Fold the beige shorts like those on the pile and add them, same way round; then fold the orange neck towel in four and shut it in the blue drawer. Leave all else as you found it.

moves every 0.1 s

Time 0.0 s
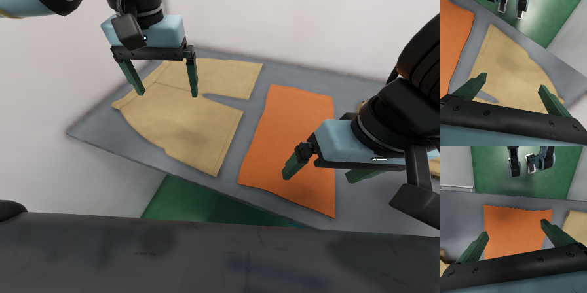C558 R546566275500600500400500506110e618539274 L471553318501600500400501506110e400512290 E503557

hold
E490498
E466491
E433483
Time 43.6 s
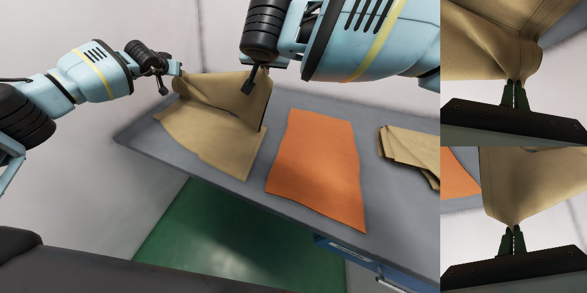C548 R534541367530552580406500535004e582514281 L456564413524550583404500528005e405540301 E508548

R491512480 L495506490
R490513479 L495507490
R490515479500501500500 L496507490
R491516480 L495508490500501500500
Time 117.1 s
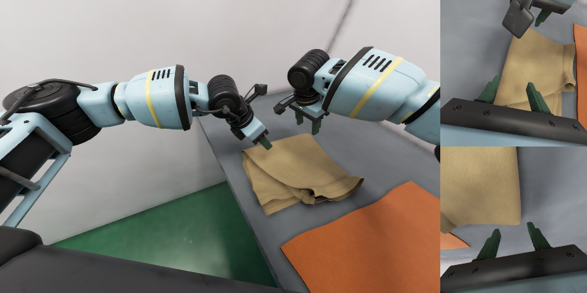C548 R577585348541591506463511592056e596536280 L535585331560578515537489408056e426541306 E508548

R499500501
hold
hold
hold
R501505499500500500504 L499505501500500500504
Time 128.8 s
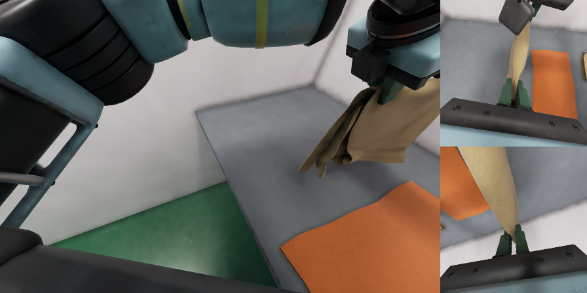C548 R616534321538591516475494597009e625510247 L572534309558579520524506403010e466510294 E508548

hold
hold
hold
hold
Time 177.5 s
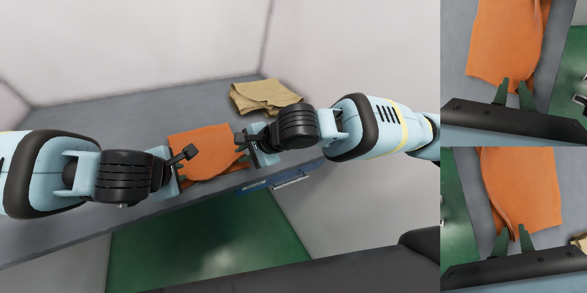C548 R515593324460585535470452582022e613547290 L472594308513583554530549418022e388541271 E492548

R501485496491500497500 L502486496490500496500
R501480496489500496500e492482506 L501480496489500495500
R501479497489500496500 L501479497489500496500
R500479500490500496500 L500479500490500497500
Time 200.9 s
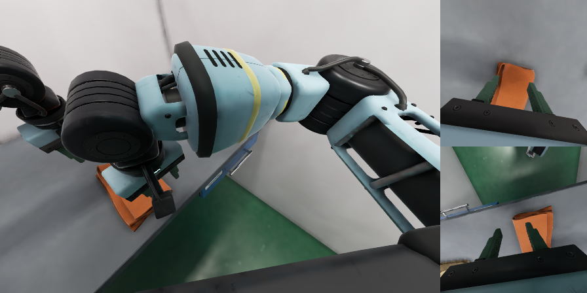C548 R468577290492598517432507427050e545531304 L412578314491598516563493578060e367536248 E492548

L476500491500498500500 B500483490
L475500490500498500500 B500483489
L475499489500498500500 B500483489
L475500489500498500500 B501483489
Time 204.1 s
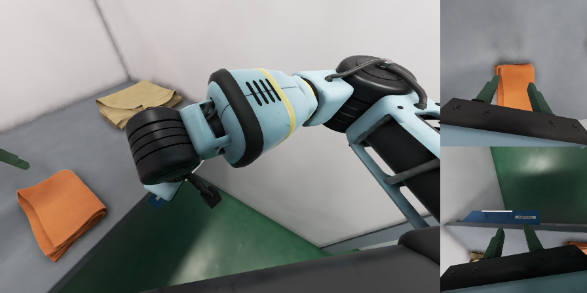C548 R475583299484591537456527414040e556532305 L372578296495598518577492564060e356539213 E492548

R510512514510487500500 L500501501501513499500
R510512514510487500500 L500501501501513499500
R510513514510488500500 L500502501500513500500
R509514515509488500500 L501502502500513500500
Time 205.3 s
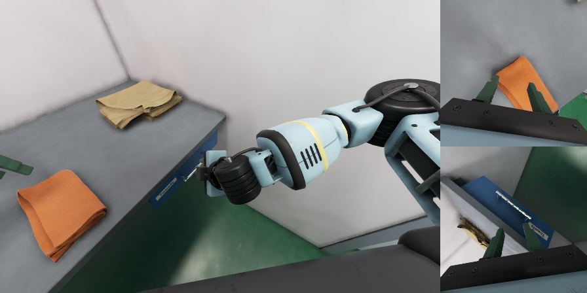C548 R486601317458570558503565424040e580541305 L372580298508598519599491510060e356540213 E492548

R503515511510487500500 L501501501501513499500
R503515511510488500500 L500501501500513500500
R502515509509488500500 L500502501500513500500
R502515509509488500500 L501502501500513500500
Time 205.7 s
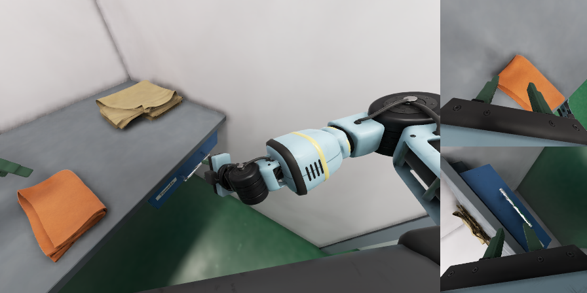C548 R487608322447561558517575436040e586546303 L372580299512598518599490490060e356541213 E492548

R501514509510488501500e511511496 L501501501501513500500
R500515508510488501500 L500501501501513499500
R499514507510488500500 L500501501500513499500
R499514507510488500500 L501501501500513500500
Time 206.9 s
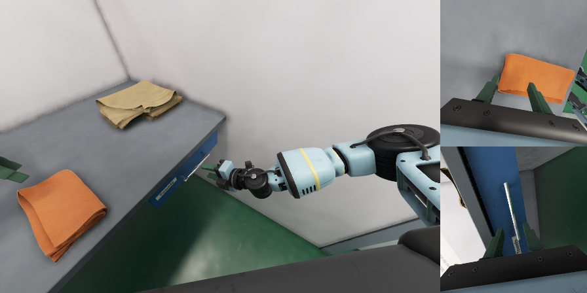C548 R486622329424542549536591478040e594560298 L373582299520597512584489447060e356541217 E492548

hold
hold
hold
R496502503500500500494
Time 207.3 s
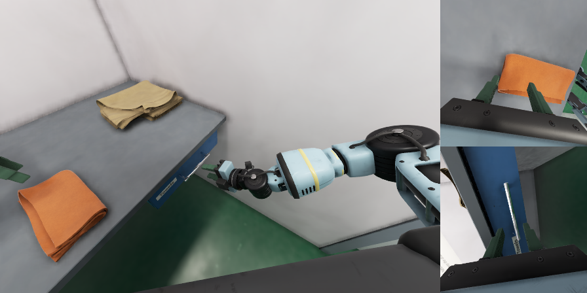C548 R486622329424542549536591478040e594561298 L373582299520597512584489447060e356541217 E492548

R492505507
R489507509
R487508511
R486509512e484506505
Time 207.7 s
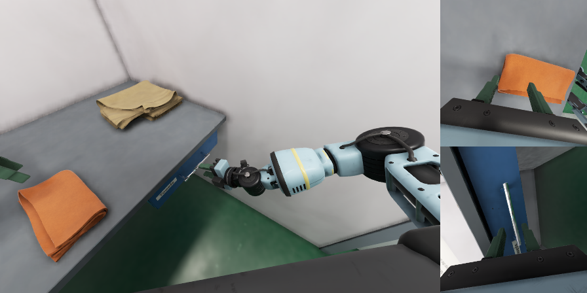C548 R482625332424542549536591478034e590563300 L373582299520597512584489447060e356541217 E492548

R485510512e483508504
R485510512499500500500e483507503
R486508511e484506502
R488507509e487507501
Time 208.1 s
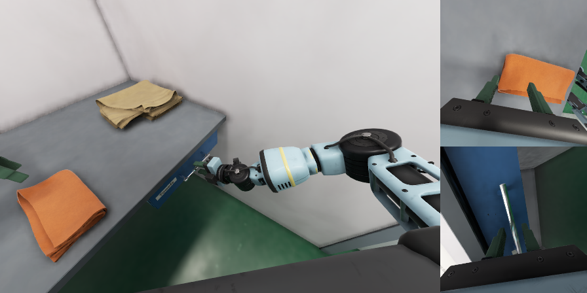C548 R475628337423543548536590477034e582565301 L373581299520597512584489447060e356541216 E492548

R491506507e490506500
R495504504e494503500
Re498501500
hold
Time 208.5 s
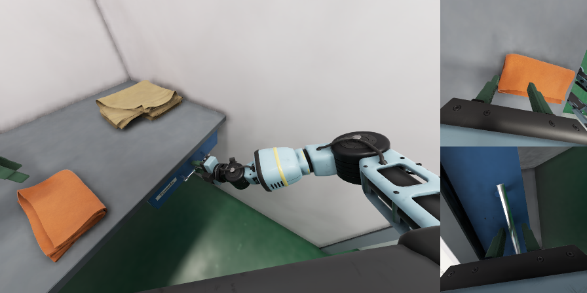C548 R473630339423543548536590477034e579567301 L373581299520597512584489447060e356541217 E492548

hold
R500500500500500501466
hold
hold
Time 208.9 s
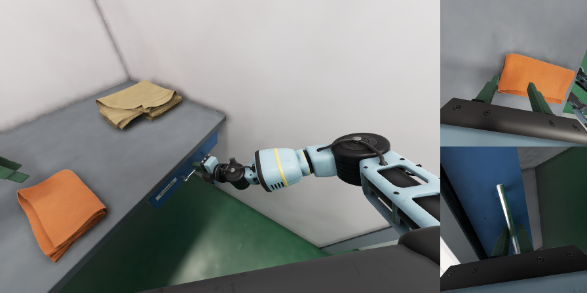C548 R473630339423542548535591477012e580568301 L373581299520597512584489447060e356541217 E492548

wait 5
R501500500
R503500499
R506500497
R509500494
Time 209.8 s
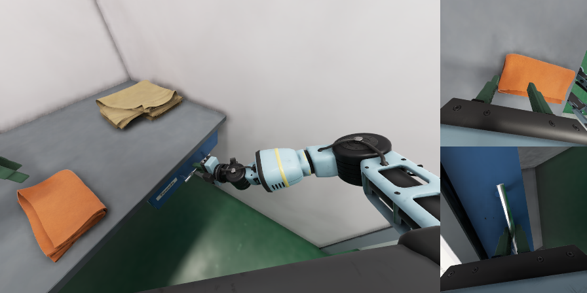C548 R473630339423542548535591477012e581568300 L373581299520597512584489447060e356541216 E492548

R513500492
R516500491
R518500489
R521500488
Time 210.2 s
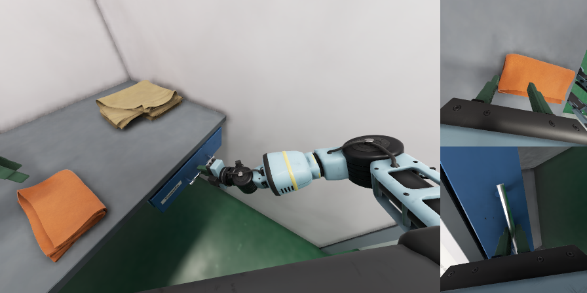C548 R479630335423542548535591477012e587568299 L373581299520597512584489447060e356541216 E492548

R523500486
R525500485
R525500485
R526499485
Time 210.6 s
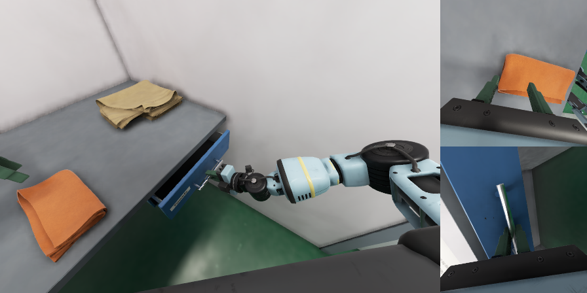C548 R489630329423542548535591477012e597569295 L373581299520597512584489447060e356541216 E492548

R526499485
R525499486
R524499487
R523499488
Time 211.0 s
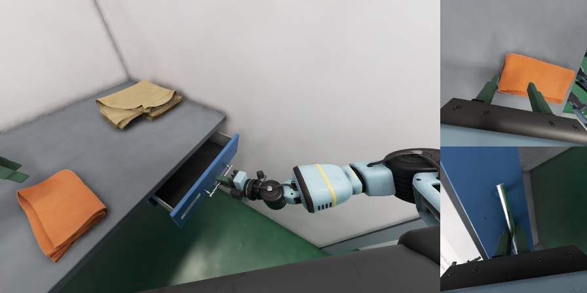C548 R499630323423542548535591477012e607569289 L373581299520597512584489447060e356541216 E492548

R520499489
R516499492
R512499494
R509499497
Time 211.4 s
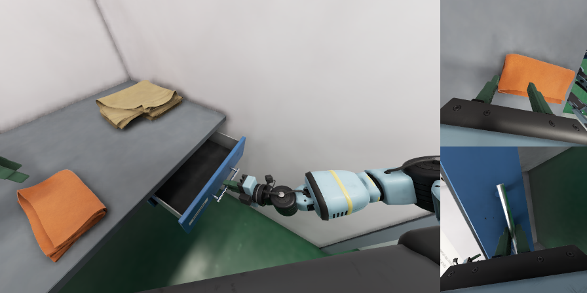C548 R505630319423542548535591477012e613569285 L373581299520597512584489447060e356541216 E492548

R506499499
R503499500
hold
hold
R503499500
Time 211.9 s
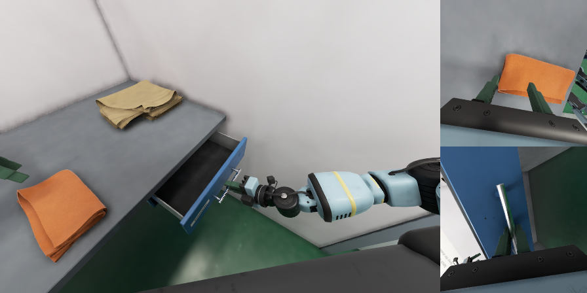C548 R506630318423542548535591477012e614569284 L373581299520597512584489447060e356541216 E492548

R505499499
R506499498
R507499498
R507499498
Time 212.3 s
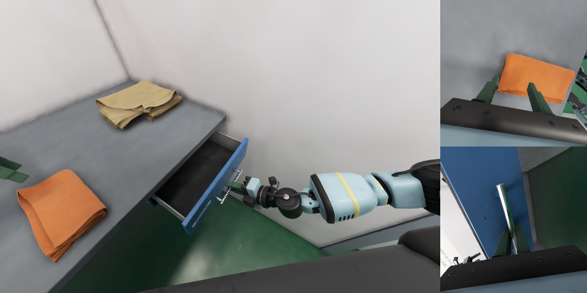C548 R508630317423542548535591477012e616568283 L373581299520597512584489447060e356541216 E492548

R507499498
R507498498
R507498498
R507498498
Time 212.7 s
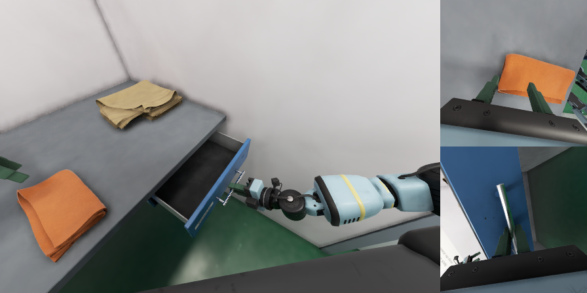C548 R510630316423542548535591477012e618568281 L373581299520597512584489447060e356541216 E492548

R507498498
R507498498
R507498498
R507498498
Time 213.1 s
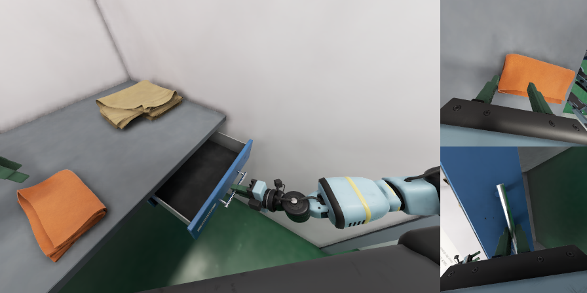C548 R512630314423542548535591477012e620568279 L373581299520597512584489447060e356541216 E492548

R506498498
R506498498
R507498498
R507498498
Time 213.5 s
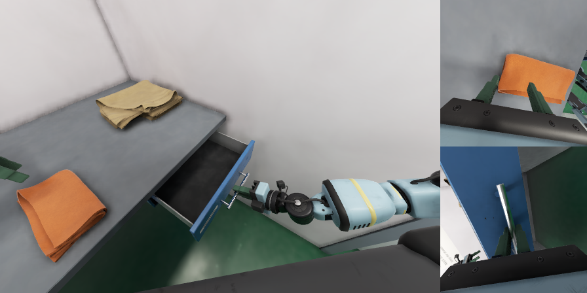C548 R514630313423542548535591477012e622568277 L373581299520597512584489447060e356541216 E492548

R507498498
R507498498
R507498498
R507498498
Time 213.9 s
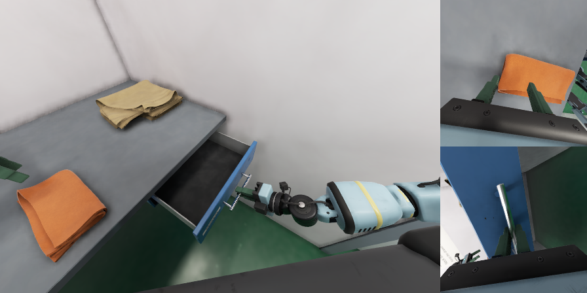C548 R516630311423542548535591477012e624568275 L373581299520597512584489447060e356541216 E492548

R507498498
R507498499
R507498499
R507498499
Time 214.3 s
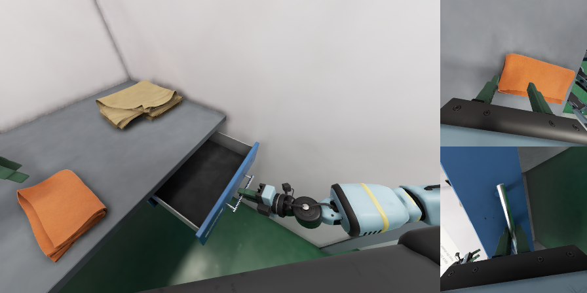C548 R519630310423542548535591477012e626567273 L373581299520597512584489447060e356541216 E492548

R507498498
R507498498
R507498498
R507498499
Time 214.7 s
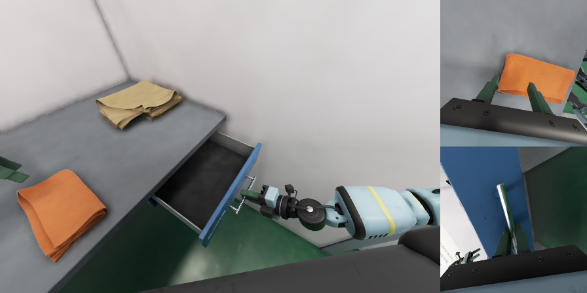C548 R521630309423542548535591477012e627567271 L373581299520597512584489447060e356541216 E492548

R507498499
R507498499
R507498498
R506498499
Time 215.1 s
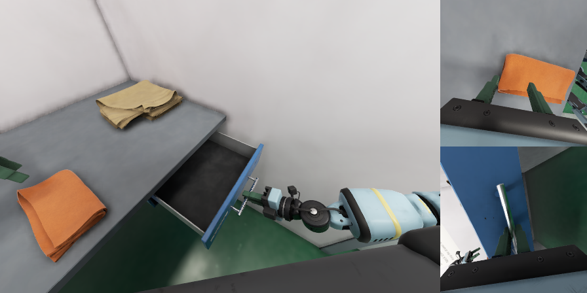C548 R523630307423542548536591477012e629567269 L373581299520597512584489447060e356541216 E492548

hold
hold
hold
L500505500
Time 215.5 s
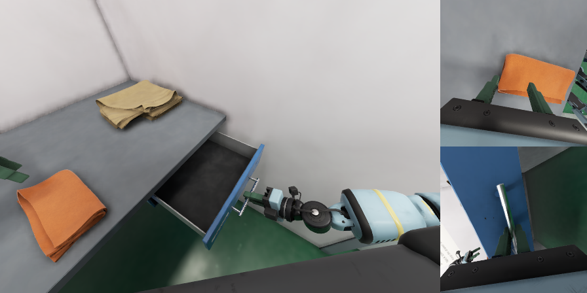C548 R523630307423542548536591477012e630566268 L373581299520597512584489447060e356541216 E492548

L500511500499500499500
L500517500
L501520500499501498500
L500521499499501498500
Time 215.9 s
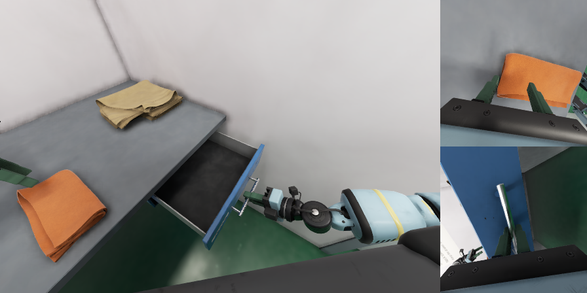C548 R523630307423542548536591477012e630566268 L373589299522597510584486447060e356542217 E492548

L500522499499500498500
L500521500499500498500
L501520500e500501503
L501517500499500499500e500499502
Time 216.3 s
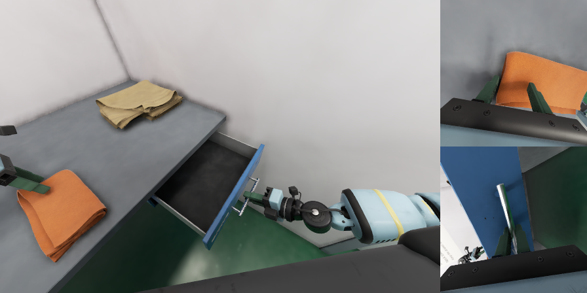C548 R523630307423542548536591477012e630566268 L373598299525597509583484447060e356544217 E492548

L500513500
L499508500500500499500
hold
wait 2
L501500500
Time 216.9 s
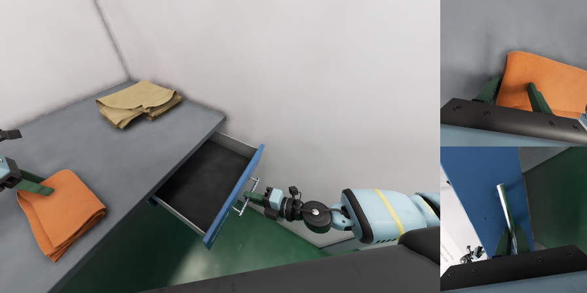C548 R523630307423542548536591477012e630566268 L373601299526596509583482447060e356544217 E492548

L501502500
hold
L501502500
hold
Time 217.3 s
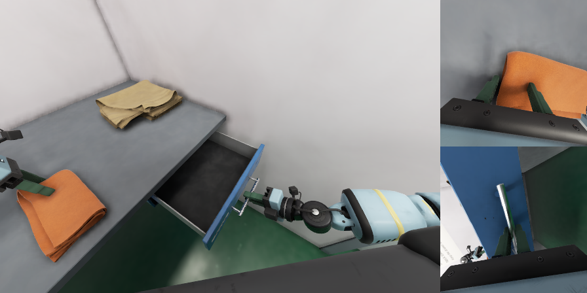C548 R523630307423542548536591477012e630566268 L373601299526596508583482447060e356544217 E492548

L501502500
hold
L501502500
L501503500
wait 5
L503503499498500498490
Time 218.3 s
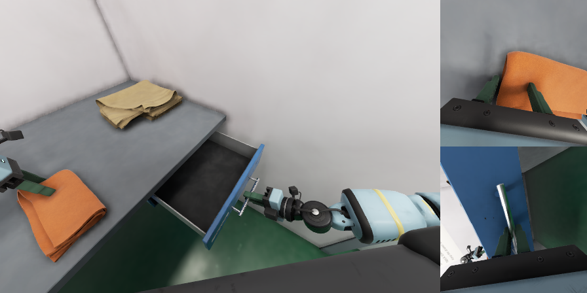C548 R523630307423542548536591477012e629566268 L373601299525596509583483447060e356544217 E492548

L504502498497500496500
L504502498
hold
hold
hold
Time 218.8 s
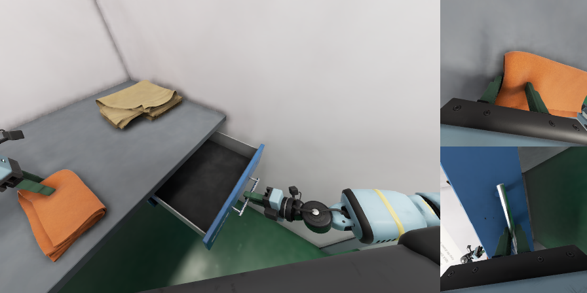C548 R523630307423542548536591477012e630566268 L374601299528596507583479448051e357544218 E492548

hold
L504503498498500497490
L505503497497500496500
L504503497498500497500
L503503498499500498497
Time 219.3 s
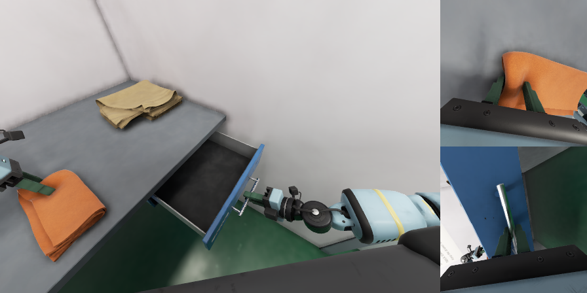C548 R523630307423542548536591477012e630566268 L375601299531595505582476448041e357544219 E492548

hold
hold
hold
hold
L503503498498500497491
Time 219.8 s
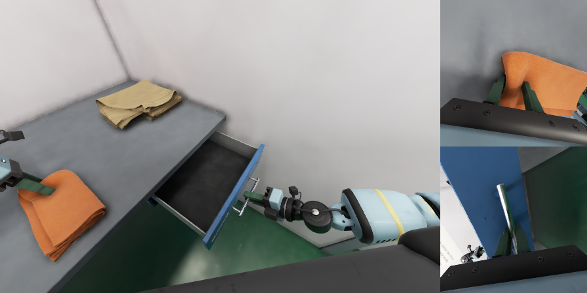C548 R523630307423542548536591477012e630566268 L375601298532595504582474448032e357544219 E492548

L505503497497500495500
L503503498
hold
hold
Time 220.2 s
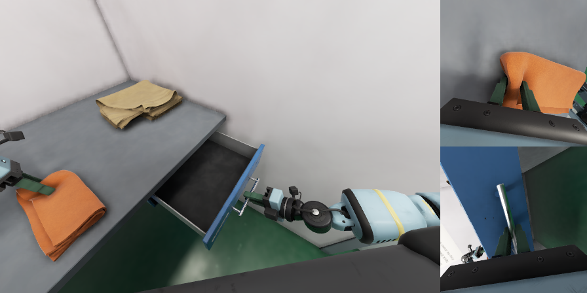C548 R523630307423542548536591477012e630566268 L376601298535593503581471449030e357544219 E492548

L504504498498501498490
L505504497497501497490
L502503498498500498490
L501504499499500499490
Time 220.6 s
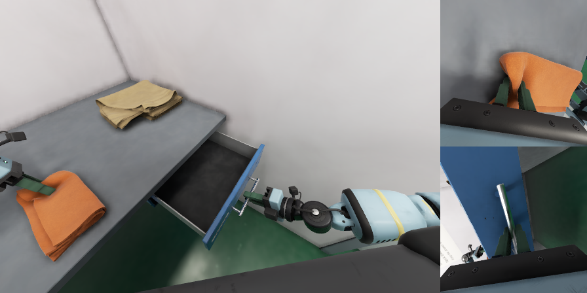C548 R523630307423542548536591477012e629566268 L377601297538592500580467449016e357545220 E492548

L501504499500500500491
L500504499500500501492
L500504499500500501492
L500504499500500500493
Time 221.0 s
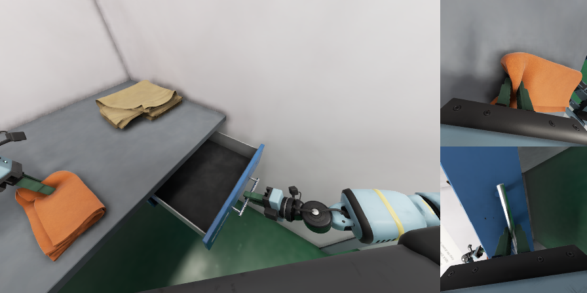C548 R523630307423542548536591477012e629566269 L377601297538592501580468449013e357545220 E492548

L500505499500500500493
L500505499499500500494
hold
hold
hold
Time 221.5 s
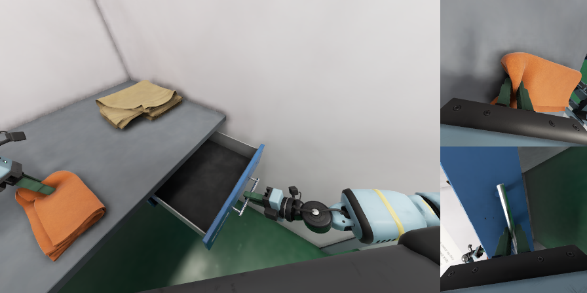C548 R523630307423542548536591477012e629566268 L377601297539592500580467449013e357545220 E492548

L501499499500500501500
L501493499
L502487498500499502500
L503482498501499502500
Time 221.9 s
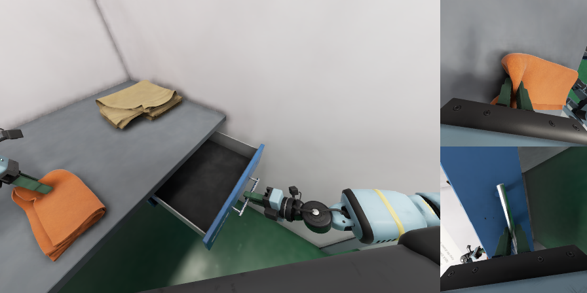C548 R523630307423542548536591477012e630566268 L377598297537593501580468450012e357544219 E492548

L505475497501500502500
L507471496501500502500
L509468495501500503500
L511466495502500503500
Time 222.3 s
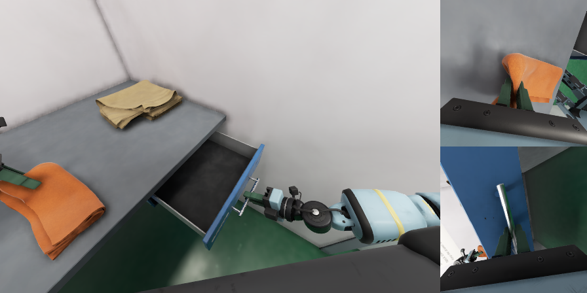C548 R523630307423542548536591477012e630566268 L380586295534594503581472449012e356542217 E492548

L514465493502500504500
L516465492502500504500
L517465491503500504500
L518465490503500504500
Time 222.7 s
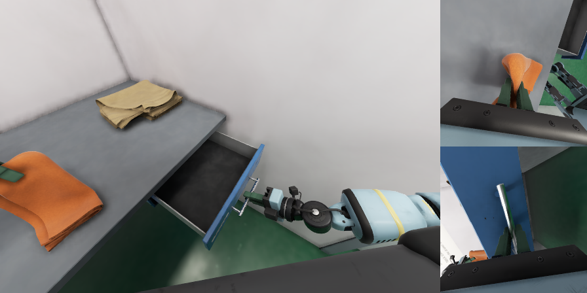C548 R523630307423542548536591477012e630566268 L387571292528596506583479448012e356539215 E492548

L519467491502500504500
L519468492502500504500e502490504
L519469492502499504500e502488506
L519471493503498504500
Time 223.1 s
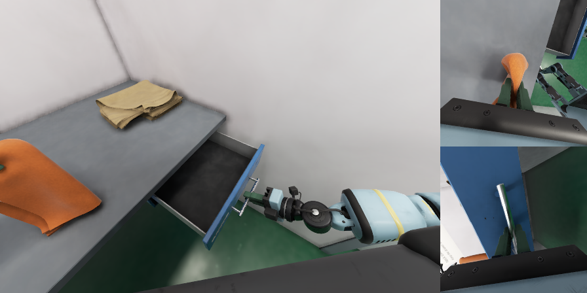C548 R523630307423542548536591477012e630566268 L395557288523597510584486448012e357535217 E492548

L518474496503498504500
L517478498502498504500
L514482500502498503500
L511487501501498503500
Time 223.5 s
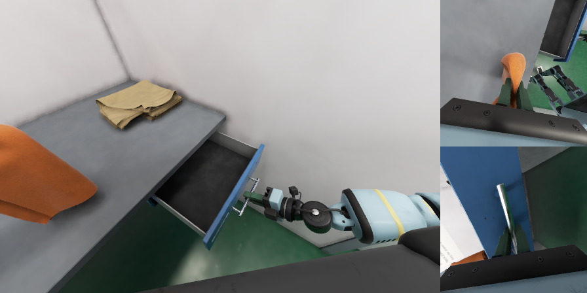C548 R523630307423542548536591477012e629566268 L402547286517598514586492450012e358532221 E492548

L506493501501498502500
hold
L500500500
hold
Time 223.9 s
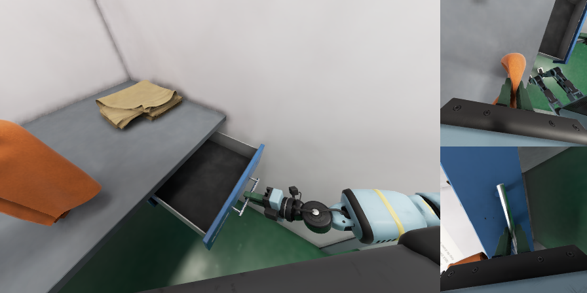C548 R523630307423542548536591477012e630566268 L404546287516598514587493451012e358531223 E492548

hold
hold
hold
hold
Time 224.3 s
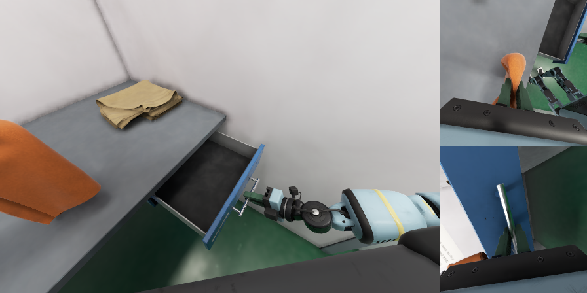C548 R523630307423542548536591477012e630566268 L404546287516598514587493451012e358531223 E492548

hold
hold
hold
hold
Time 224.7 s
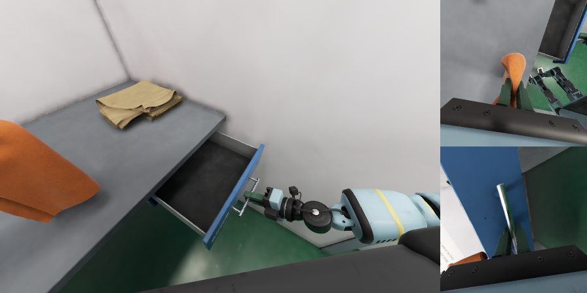C548 R523630307423542548536591477012e630566268 L404546287516598514587493451012e358531223 E492548

hold
hold
hold
hold
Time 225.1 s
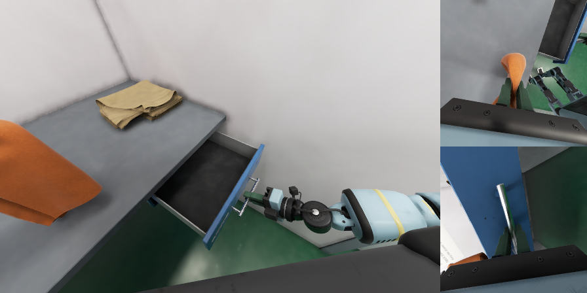C548 R523630307423543548536591477012e630566268 L404546287516598514587493451012e358531223 E492548

hold
hold
hold
hold
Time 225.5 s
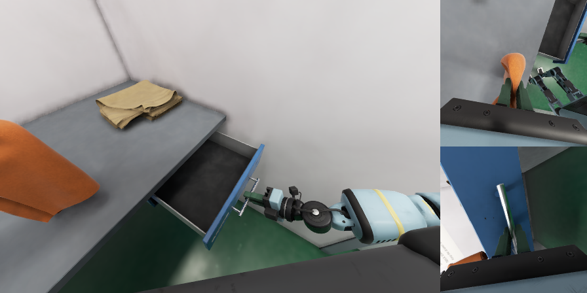C548 R523630307423543548536591477012e630566268 L404546287516598514587493451012e358531223 E492548

hold
hold
hold
hold
